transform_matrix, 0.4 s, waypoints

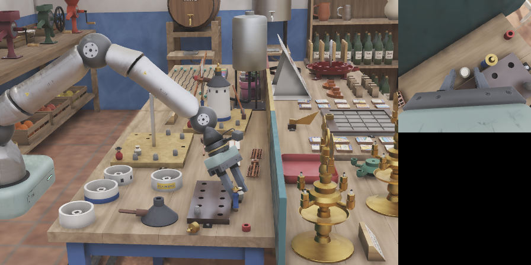R 756 -53 33, 44 -24 -87, -48 -88 0, 43. Base. Camera 795 -1416 647, -10 95 -31, 99 10 -3
matrix: 0.762 -0.477 0.437 0.756 -0.412 -0.879 -0.242 -0.053 0.499 0.004 -0.867 0.033; gripper: 0.043
base: 0.000 0.000 0.000

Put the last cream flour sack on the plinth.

matrix: 0.762 -0.478 0.438 0.756 -0.412 -0.879 -0.241 -0.054 0.500 0.003 -0.866 0.030; gripper: 0.003
